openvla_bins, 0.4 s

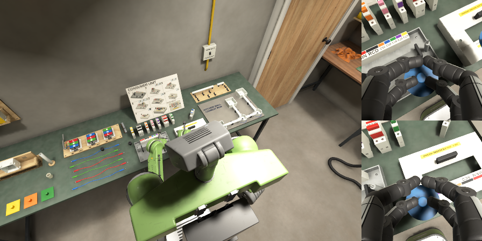R 21 90 1391, -4 -2 100, 100 -6 4, 0, tips 18 -9 144, 18 7 143, -18 15 146, -18 -12 146. L -128 144 1353, 7 -2 100, 99 8 -7, 0, tips 18 8 143, 18 -5 142, -18 -13 146, -18 12 146. Base. Camera 2161, -1 -60 -80

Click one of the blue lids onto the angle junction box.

129 128 129 128 128 128 0 128 134 125 128 120 124 128 120 125 128 136 124 129 128 128 128 128 128 18 128 134 130 128 119 132 128 119 132 128 137 132 129 115 128
